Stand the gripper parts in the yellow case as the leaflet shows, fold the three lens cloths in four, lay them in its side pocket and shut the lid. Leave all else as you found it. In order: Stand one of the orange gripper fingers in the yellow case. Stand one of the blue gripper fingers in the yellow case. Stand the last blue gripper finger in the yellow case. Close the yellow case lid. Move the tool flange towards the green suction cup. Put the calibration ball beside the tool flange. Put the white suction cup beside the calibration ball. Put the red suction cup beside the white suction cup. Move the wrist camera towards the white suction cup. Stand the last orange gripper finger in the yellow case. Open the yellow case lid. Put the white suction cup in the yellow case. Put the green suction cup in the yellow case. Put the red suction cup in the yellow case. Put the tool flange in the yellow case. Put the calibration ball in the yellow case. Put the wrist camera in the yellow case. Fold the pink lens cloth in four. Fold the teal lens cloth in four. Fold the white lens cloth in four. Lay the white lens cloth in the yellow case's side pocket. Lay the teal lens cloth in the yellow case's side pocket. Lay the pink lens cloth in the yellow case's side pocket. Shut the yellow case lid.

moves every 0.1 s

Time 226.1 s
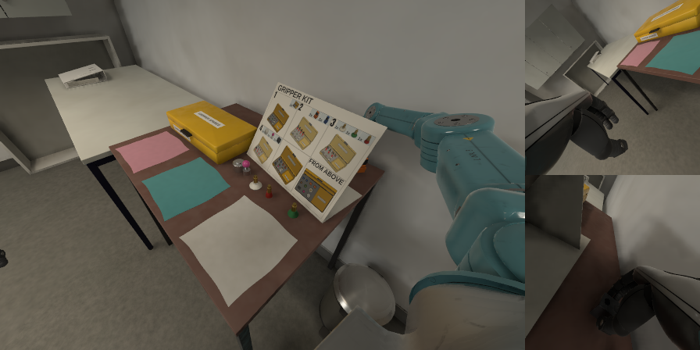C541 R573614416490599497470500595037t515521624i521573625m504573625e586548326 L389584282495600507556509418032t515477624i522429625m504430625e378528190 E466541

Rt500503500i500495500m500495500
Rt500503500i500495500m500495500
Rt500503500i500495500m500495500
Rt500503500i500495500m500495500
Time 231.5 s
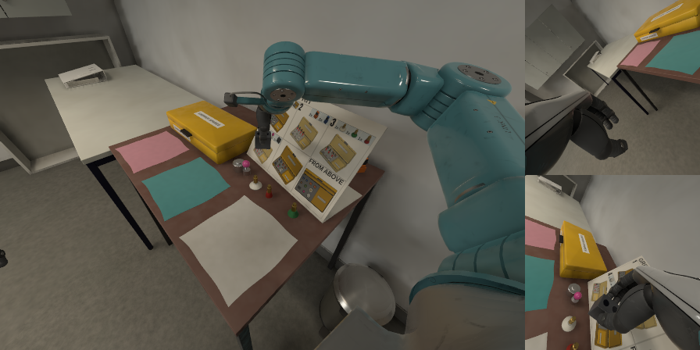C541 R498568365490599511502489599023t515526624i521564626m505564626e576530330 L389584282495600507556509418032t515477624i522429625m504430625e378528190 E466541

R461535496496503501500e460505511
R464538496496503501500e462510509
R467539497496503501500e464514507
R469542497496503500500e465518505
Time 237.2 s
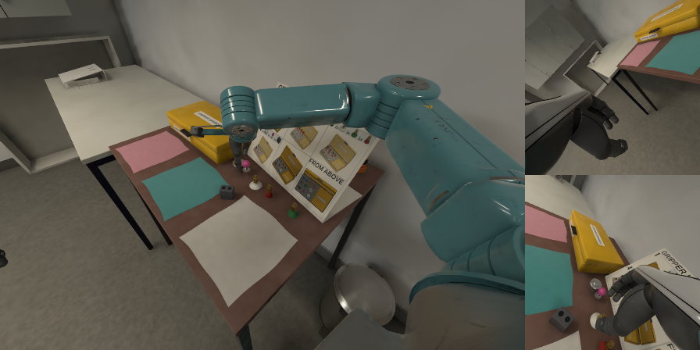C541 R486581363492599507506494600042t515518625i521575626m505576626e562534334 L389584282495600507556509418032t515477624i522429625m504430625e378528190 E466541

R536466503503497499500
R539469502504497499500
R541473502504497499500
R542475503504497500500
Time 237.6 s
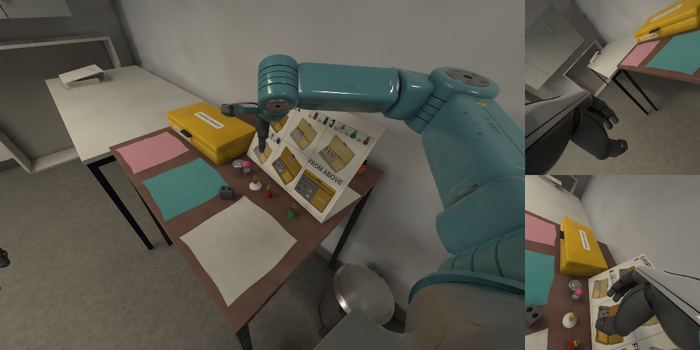C541 R502569365493599512501488599042t515518625i521575626m505576626e578531330 L389585282495600507556509418032t515477624i522429625m504430625e378528191 E466541

R543475503504497500500
R543476502503497500500
R543475502503497500500
R543476503504497500500
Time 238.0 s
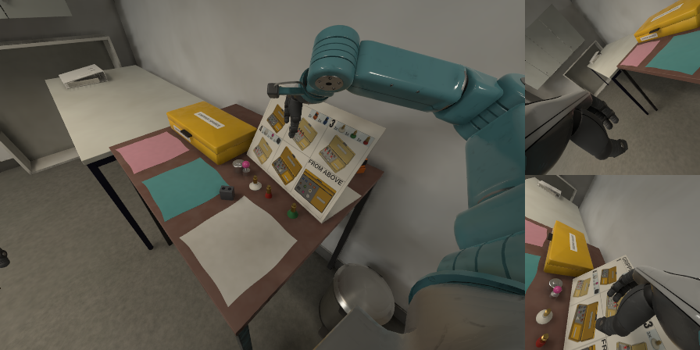C541 R520558366492598517497482598042t515518625i521575626m505576626e596533320 L389585282495600507556509418032t515477624i522429625m504430625e378528191 E466541

R543476503504497499500t500503500i500497500m500497500
R544476503504497499500t500507499i500496499m500498499
R544478503503497500500t500503500i500498500m500498500
R546482503503498501500m500499500
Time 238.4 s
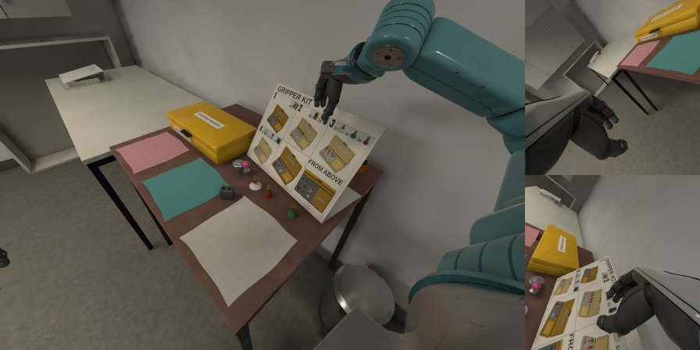C541 R539548368491597522492477597035t515523624i521572625m505573625e609536309 L389585282495600507556509418032t515477624i522429625m504430625e378528191 E466541

R548486504502498500500t500499500e522515473
R549491504501497500500e519517474
R549495505e517516474
R549498505500498501500e513514474
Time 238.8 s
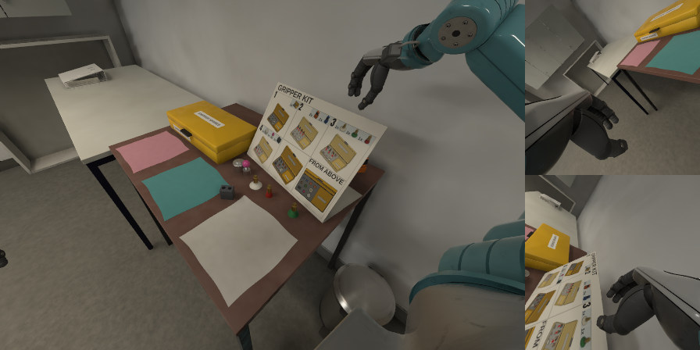C541 R560543369490596524489475596036t515522624i521573626m505573625e617542296 L389584282495600507556509418032t515477624i522429625m504430625e378528190 E466541

R550501505500497500500e511514477
R549504507500497500500e508514480
R547508509499498500500
R543517511497498500500
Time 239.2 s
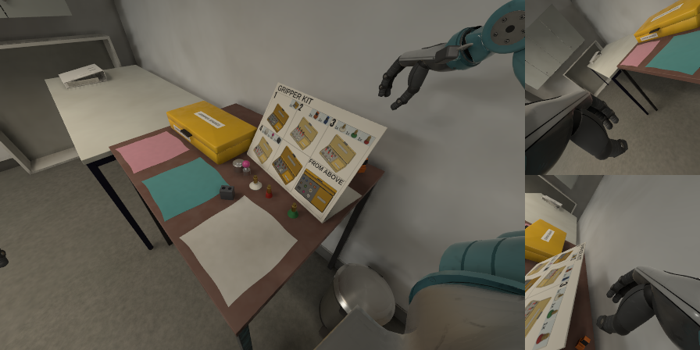C541 R580545372488597523485475596036t515522624i521573626m505573625e621547288 L389584282495600507556509418032t515477624i522429625m504430625e378528190 E466541

R537526514495498500500
R529534518493499499500
R523539520492500499500
R517542520493499499500e496500509
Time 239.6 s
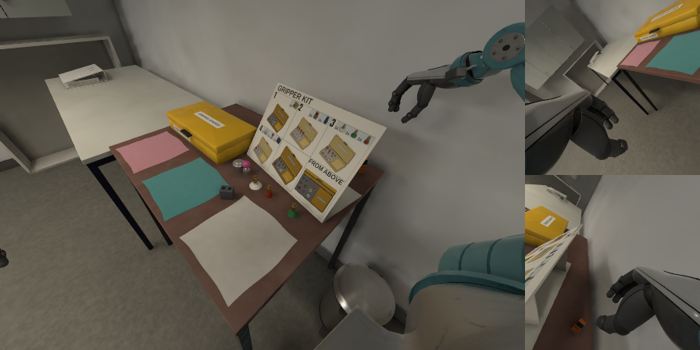C541 R594558379488598513483485597036t515522624i521573626m505573625e621547287 L389584282495600507556509418032t515477624i522429625m504430625e378528191 E466541

R513543520493499498500
R506544520494500498500
R500545520495500498500
R495546520495500497500
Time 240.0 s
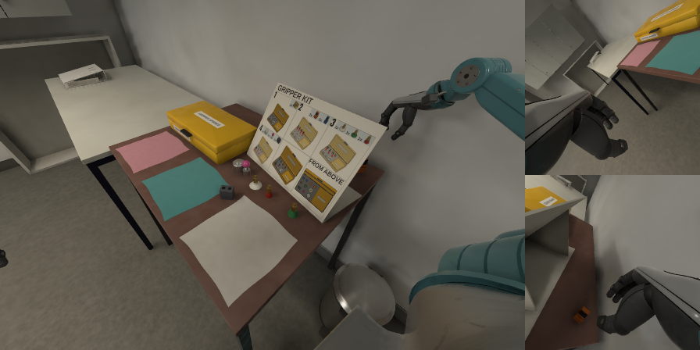C541 R597577387490599503481495598036t515522624i521573626m505573625e619545293 L389584282495600507556509418032t515477624i522429625m504430625e378528190 E466541

R492545519496500496500
R490542516498500496500
R490537512499500495500
R492529508500500495500
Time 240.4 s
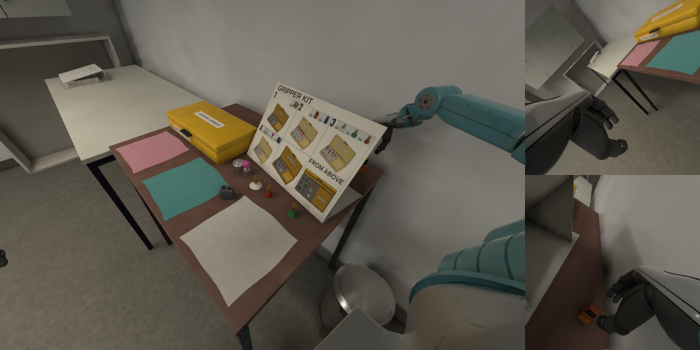C541 R594595394496600499481501598036t515522624i521573626m505573625e615543301 L389584282495600507556509418032t515477624i522429625m504430625e378528190 E466541

R494521505501500496500
R496512502
R498504500501500499500
R500500500
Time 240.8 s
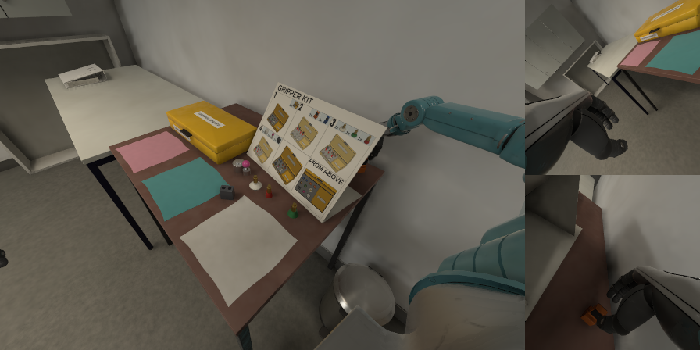C541 R592601395500600500481500598036t515522624i521573626m505573625e613542303 L389584282495600507556509418032t515477624i522429625m504430625e378528190 E466541

hold
hold
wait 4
R499508500500501500500
R498517500500502500500
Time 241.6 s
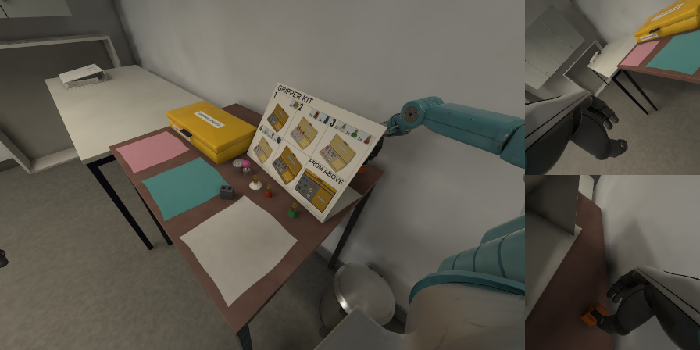C541 R592602396500600500481500598036t515522624i521573626m505573625e613542303 L389584282495600507556509418032t515477624i522429625m504430625e378528190 E466541

R498522500
R500520500
R501512500
R500504500
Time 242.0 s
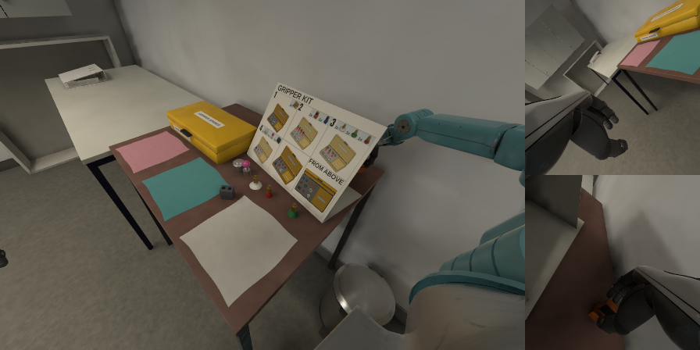C541 R592610395500600500483500598036t515522624i521573626m505573625e612543304 L389584282495600507556509418032t515477624i522429625m504430625e378528190 E466541

hold
hold
Rt500505500i500493500m500495500
hold
Rt500505500i500493499m500495500
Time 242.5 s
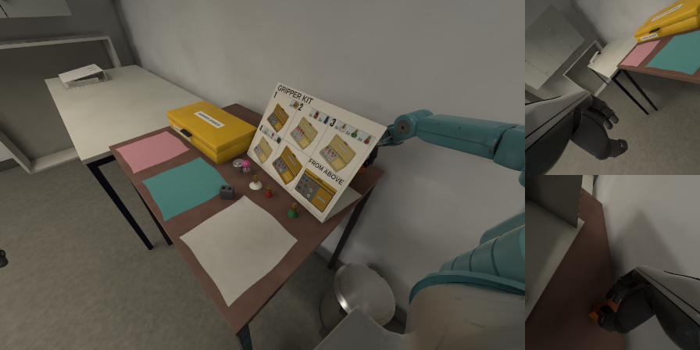C541 R592610396500600500483500598028t515525624i521568626m505569625e612543304 L389584282495600507556509418032t515477624i522429625m504430625e378528190 E466541

Rt500504500i500493499m500495500
Rt500504500i500494500m500495500
Rt500504500m500495500
Rt500504500i500495500m500495500
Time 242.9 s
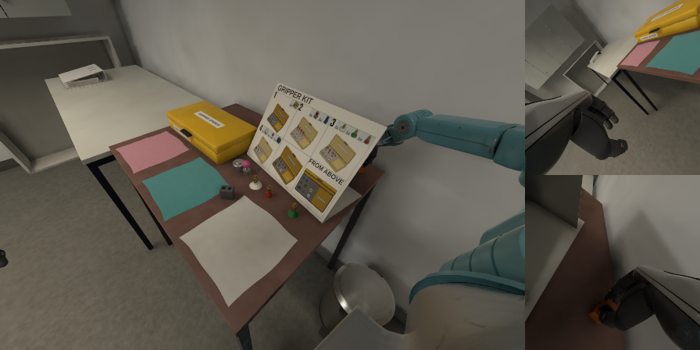C541 R592610396500600500483500598017t515530624i521561626m505563625e612543304 L389584282495600507556509418032t515477624i522429625m504430625e378528190 E466541

Rt500505500i500494500m500495500
Rt500502500i500496500m500495500
Rt500500499i500500499m499495500
Rt500507498i499495498m500499499
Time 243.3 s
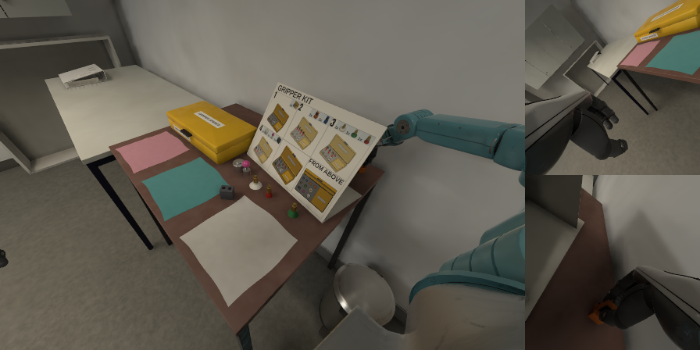C541 R592610396500600500483500598012t515530625i522558626m504558626e612543304 L389584282495600507556509418032t515477624i522429625m504430625e378528190 E466541

Rt501517495i499489496m500497498
Rt502525492i499484495m500495497
Rt503525491i499483494m500493497
Ri498483493m500492496
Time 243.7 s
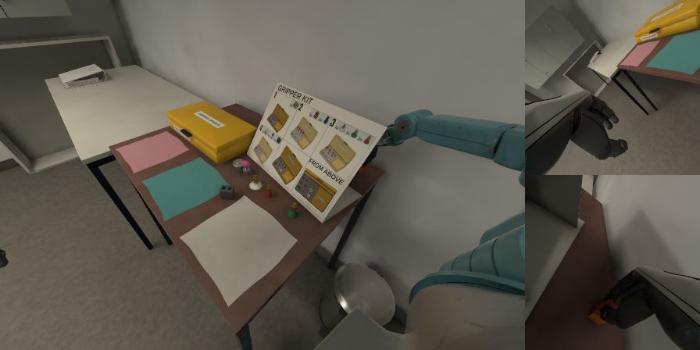C541 R592610396500600500483500598009t515533624i522556626m504558625e612543304 L389584282495600507556509418032t515477624i522429625m504430625e378528190 E466541

hold
hold
Rm501493497
hold
hold
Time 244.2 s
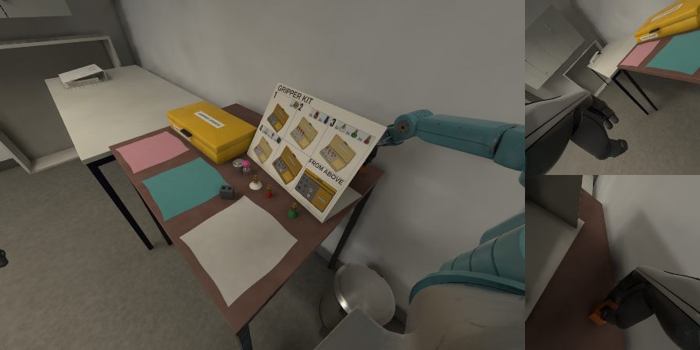C541 R592610396500600500483500598009t514533624i520556626m504558625e612543304 L389584282495600507556509418032t515477624i522429625m504430625e378528190 E466541

hold
hold
R500488500
R501474499
R505461495500500503500
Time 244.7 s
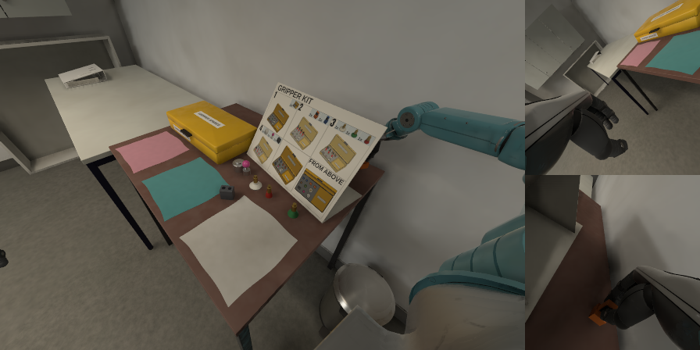C541 R592603395500600500483500598009t514533624i520556626m504558625e613542303 L389584282495600507556509418032t515477624i522429625m504430625e378528190 E466541

R510454491500500505500e508504485
R511452487500499506500e510506483
R510452485501499505500e509506484
R508453483503499504500e508507484
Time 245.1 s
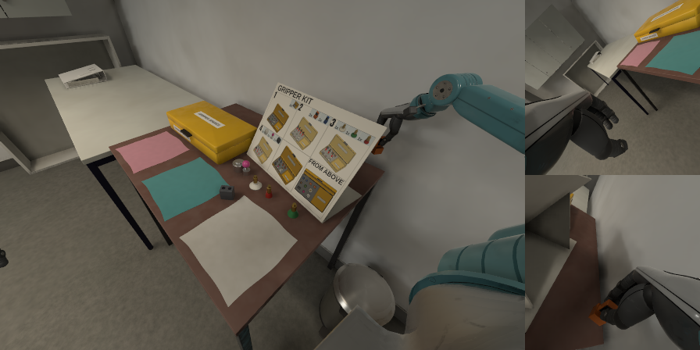C541 R596582390492600502482497598009t514533624i520556626m504558625e617544296 L389584282495600507556509418032t515477624i522429625m504430625e378528190 E466541

R506453482504500503500
R502452482505500502500
R498452482505500501500
R492453483504499501500
